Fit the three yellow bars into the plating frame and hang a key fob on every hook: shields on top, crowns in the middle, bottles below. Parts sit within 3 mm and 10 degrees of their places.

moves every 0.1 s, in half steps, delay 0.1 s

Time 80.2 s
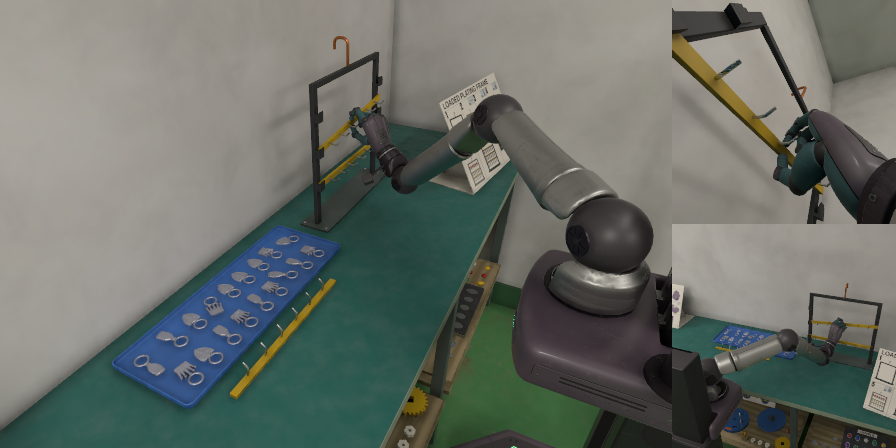C533 R509617570439498580495400493005t517532607i518558609m507545563r490543556l478541551e582585482

R493510489
R491504488
R493502487
R495506491497500500500
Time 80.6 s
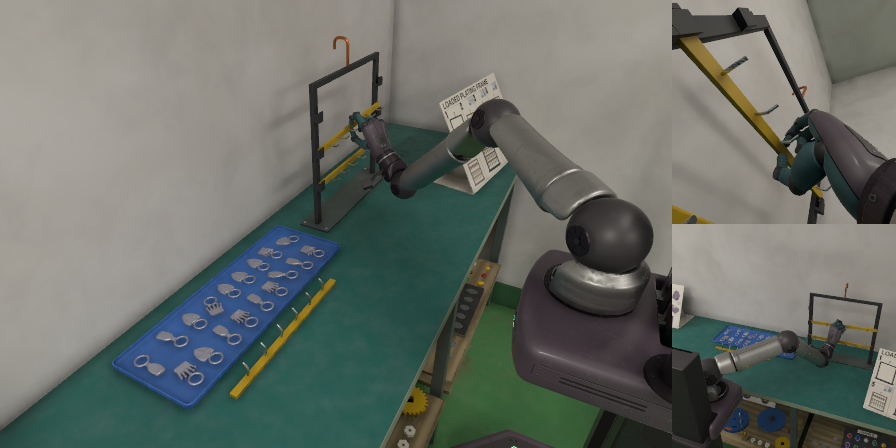C533 R509619569440497580495400493005t517532607i518558609m507545563r490543556l478541551e581587482

R498510496
R500512500497500500500
R502510501
hold
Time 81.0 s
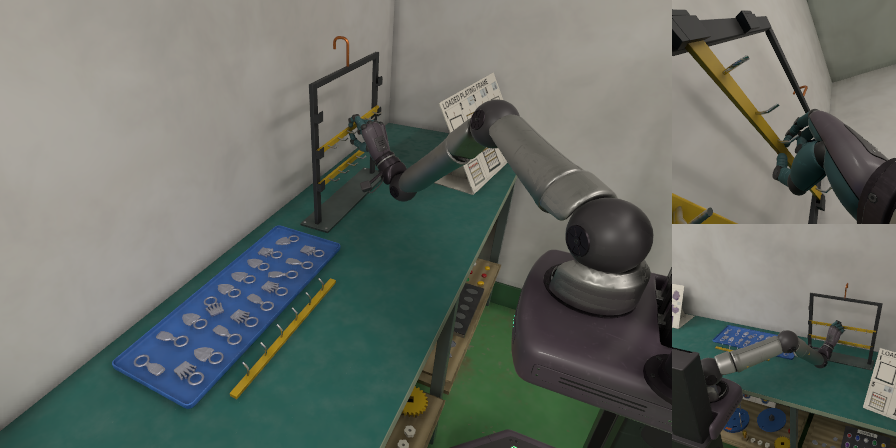C533 R508621568440498580496400494005t518532607i518558609m507545563r490543556l478541551e581588482

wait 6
Rt499508496i502490495
Rt499500500i500499500
R500498500t500498500i500502500
Rt500495501i499504499
R501498498t500493500i499511499m500499503r500499502l500499501
